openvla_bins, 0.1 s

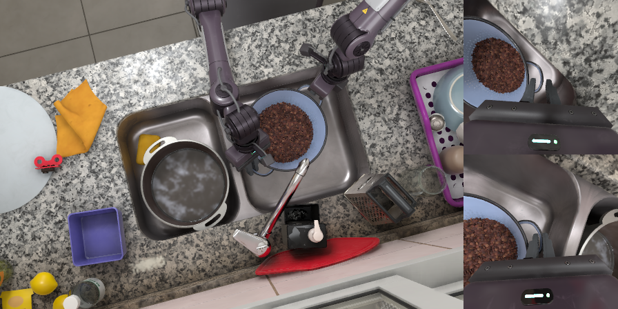R 54 38 1356, 14 54 83, -74 61 -27, 8. L 229 -179 1358, -14 17 98, 60 -77 22, 20. Camera 1449, 1 -10 -99

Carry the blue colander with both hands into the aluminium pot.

128 128 128 128 128 128 0 128 129 133 128 128 128 47
